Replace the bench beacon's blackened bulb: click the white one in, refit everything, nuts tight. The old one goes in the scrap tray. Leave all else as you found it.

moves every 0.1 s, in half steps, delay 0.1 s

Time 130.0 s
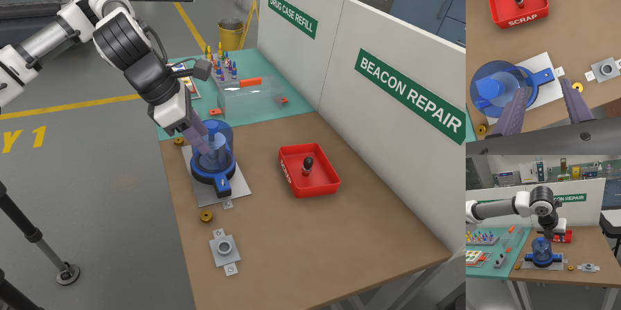C542 R486593360544589506516499401046e420553439

R502536428494486531500
R501556452492486531500
R498574469492486531500
R494588485492486529500
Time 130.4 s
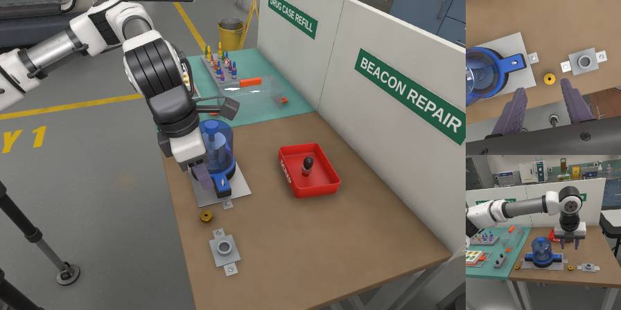C542 R487603346521598505527500404046e433555423

R493588495492488527500
R494572499493490521500e514554498
R496550499494492515500
R498526500
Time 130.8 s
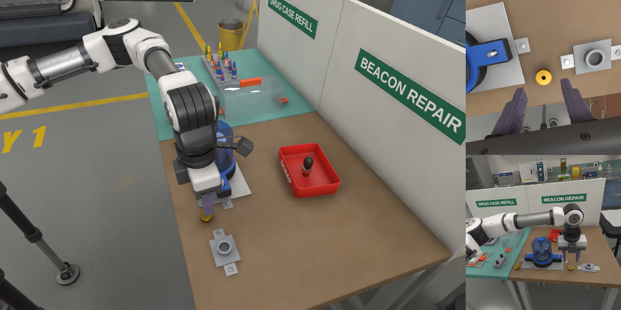C542 R485620345502600501535500406046e438566421

R498508500
R500500500500500500500
hold
hold
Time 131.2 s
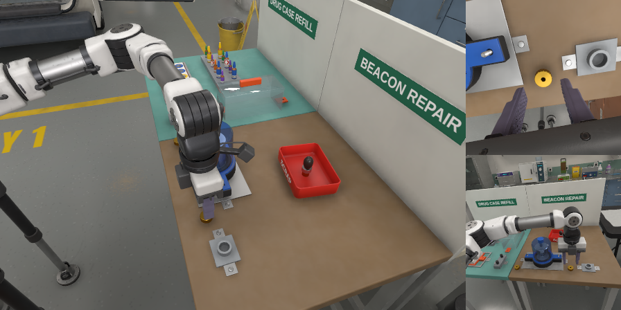C542 R485622345500600500537500407046e438569421

R500520500
R502542502
R502546502
R500534500
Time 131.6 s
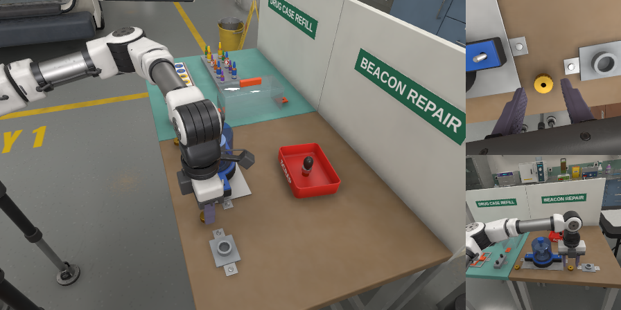C542 R486627345500600500537500407046e438571421

R498518500
R500506500
hold
R500500500500500500474
R500500500
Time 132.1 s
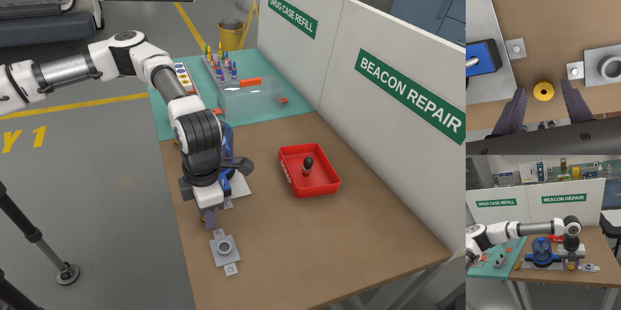C542 R486631345500600500536500407046e438573421

hold
hold
hold
hold
